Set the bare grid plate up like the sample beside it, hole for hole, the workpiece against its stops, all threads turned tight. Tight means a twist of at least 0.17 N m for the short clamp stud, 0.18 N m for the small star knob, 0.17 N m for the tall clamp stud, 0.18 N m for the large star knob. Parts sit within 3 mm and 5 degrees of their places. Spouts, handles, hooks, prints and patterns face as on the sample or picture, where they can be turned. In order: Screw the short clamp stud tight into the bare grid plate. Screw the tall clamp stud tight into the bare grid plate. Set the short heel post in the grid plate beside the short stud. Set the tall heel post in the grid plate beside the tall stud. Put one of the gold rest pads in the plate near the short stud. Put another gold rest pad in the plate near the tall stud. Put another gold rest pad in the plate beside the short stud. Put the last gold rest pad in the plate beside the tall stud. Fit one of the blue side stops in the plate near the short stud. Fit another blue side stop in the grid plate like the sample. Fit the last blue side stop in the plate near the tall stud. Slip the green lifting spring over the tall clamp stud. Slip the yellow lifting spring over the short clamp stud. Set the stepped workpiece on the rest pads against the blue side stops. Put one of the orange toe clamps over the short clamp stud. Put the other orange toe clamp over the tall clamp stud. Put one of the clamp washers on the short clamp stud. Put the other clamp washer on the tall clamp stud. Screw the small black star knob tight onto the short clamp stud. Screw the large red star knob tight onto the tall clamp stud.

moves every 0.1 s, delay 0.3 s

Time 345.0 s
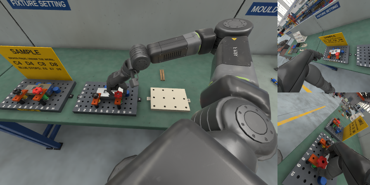C552 R475607337501600500400501494022t515521624i515573625m506543574r490540566l478539559e574544347 L400528294500600500562500421096t515512623i521394624m504394625r487393622l472396602e378517216 E462551

R501500499500515500500t501513497i502485496m500500497r500500497l501501498
R501500499500526500500t501521494i503477493
R501499500500532500500t503521494m500500497r500500497l501501497
R501499500500534500500t505522494i503476493m500500497r500500497
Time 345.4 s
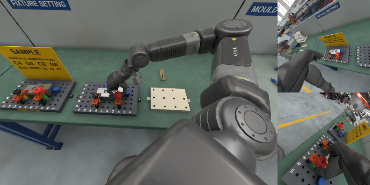C552 R475608337500600500401500488019t515523624i515571626m506543574r490540566l478539559e574544347 L400528294500600500562500421096t515512623i521394624m504394625r487393622l472396602e378517216 E462551

R501499500500534500500m500500497r500500497l500500498e487499505
R501499500500534500500m500500497r500500497l500500498
R501499500500535500500t508522494m500500497r500500497l500500498
R501499500500535500500
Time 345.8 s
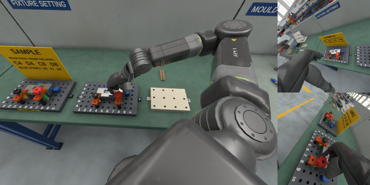C551 R475608337500600500403500526017t512524624i516570626m506544571r490540563l479540556e574545347 L400528294500600500562500421096t515512623i521394624m504394625r487393622l472396602e379517216 E462551

R501499500500535499500t509522494i500477492m500500497r500501497l500501498
R501500500500535499500e461497511
R501499500500535499500t510522493m500500497l500501498
R502499499500535499500e458494508
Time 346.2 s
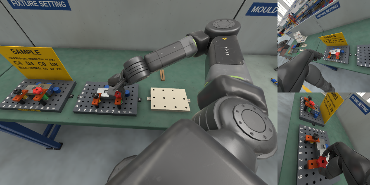C551 R475608337499600500425500566017t511524624i518569626m506544567r490540559l479540554e567545350 L400528294500600500562500421096t515512623i521394624m504394625r487393622l472396602e379517216 E462551

R502499499500534499500t511523494m500501498r500501499l500501498
R503499499501531500500e464497503
R503499499501520500500
Rt513524493m500501500r499501499
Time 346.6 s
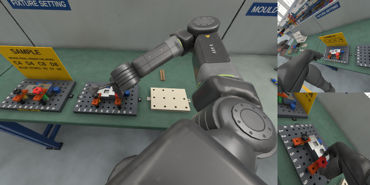C552 R475608337500600500461500592018t511524624i516569625m506544564r490541557l478541552e552544354 L400528294500600500562500421096t515512623i521394624m504394625r487393622l472396602e379517216 E462551

hold
hold
R502499499500500500500t515524493i501478493r500501500
hold
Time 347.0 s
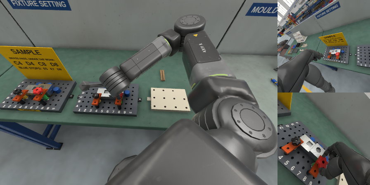C552 R475608337499600501487499599018t510524624i517569625m506545563r490542556l478542551e543544354 L400529294500600500562500421096t515512623i521394624m504394625r487393622l472396602e379517215 E462551

hold
hold
Rt512518496i501483496
R503499499499501499500t504506499i500494499
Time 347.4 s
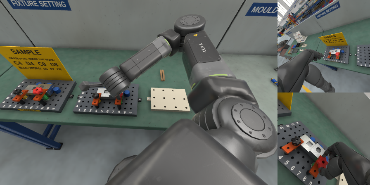C552 R475608337499600501486499599019t511524624i516569625m506545563r490543556l478542551e543544354 L400529294500600500562500421096t515512623i521394624m504394625r487393622l472396602e379517215 E462551

Rt500499500i500501500
Ri500501500
Rt500498500i500501500
R501498499t500498500i500501500
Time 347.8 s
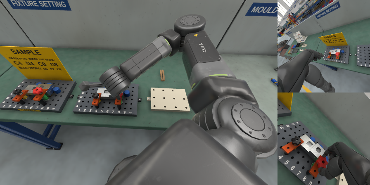C552 R475608337499600501486499599019t512523624i516569626m506545563r490543556l478542551e543544354 L400529294500600500562500421096t515512623i521394624m504394625r487393622l472396602e379517215 E462551

R501490499t500494500i500504500m500499502r500499501l500499501
R501480499t502490500i500511499m500499505r500500503l501497503
R501467502t503488500i500514499m500500506r500499504l500499504
R501460507i500510499m500500506r500497504l501498504
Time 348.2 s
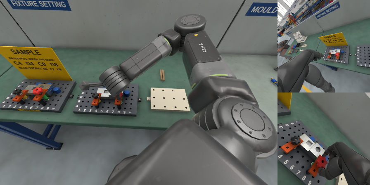C551 R475608337500600500487500599023t511521624i516573626m506545563r490543556l478542551e543544354 L400529294500600500562500421096t515512623i521394624m504394625r487393622l472396602e379517216 E462551

R501458519i500504500m500500506r500498506l501499505
R502462530t501498500i499500500m500499505l500500503e524483495
R503473538r500500504l500500503e524490495
R503484539e521496496
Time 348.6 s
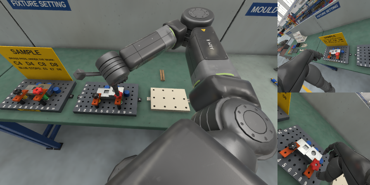C551 R475597338500600500487500599040t514510624i516586625m506545569r490541560l478540554e545539354 L400529294500600500562500421096t515512623i521394624m504394625r487393622l472396602e379517216 E462551

R502497530m500500501r500500502
R502505519l501500501
R501506508
hold
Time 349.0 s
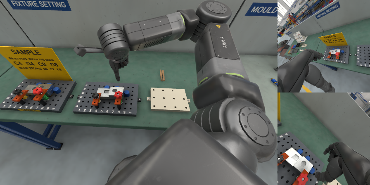C551 R476586354500600500487500599042t515508624i515586625m506544574r490540565l478539558e554534352 L400529294500600500562500421096t515512623i521394624m504394625r487393622l472396602e378517216 E462551

hold
hold
hold
hold
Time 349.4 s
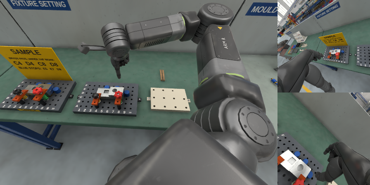C552 R476588357500600500487500599042t515508624i515586625m506544574r490540566l479539559e556536352 L400528294500600500562500421096t515512623i521394624m504394625r487393622l472396602e378517216 E462551

hold
hold
hold
hold
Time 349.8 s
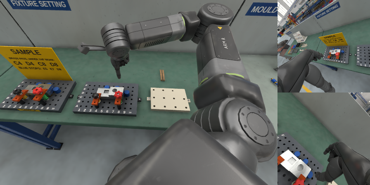C552 R476588357500600500487500599042t515508624i515586625m506544574r490540566l479539559e556536352 L400528294500600500562500421096t515512623i521394624m504394625r487393622l472396602e378517216 E462551

hold
hold
hold
